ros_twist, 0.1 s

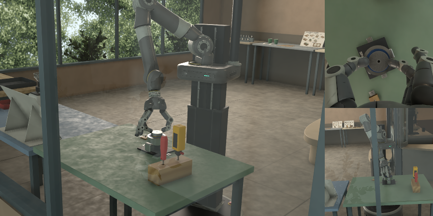R 459 -36 901, 31 28 -91, 76 -64 6, 47, tips 0 -36 159, 30 95 176, 0 34 162, -30 95 176. Camera 2114 914 1529, -84 -47 -26, -49 87 2

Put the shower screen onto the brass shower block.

twist: {linear: {x: 0.000, y: -0.001, z: -0.015}, angular: {x: 0.00, y: 0.00, z: 0.00}}
gripper: {position: 0.032}
thumb: {thumb_x: 0.000, thumb_y: 0.000, thumb_z: 0.000}
index: {index_x: 0.000, index_y: 0.000, index_z: 0.000}
middle: {middle_x: 0.000, middle_y: 0.000, middle_z: 0.000}
ring: {ring_x: 0.000, ring_y: 0.000, ring_z: 0.000}
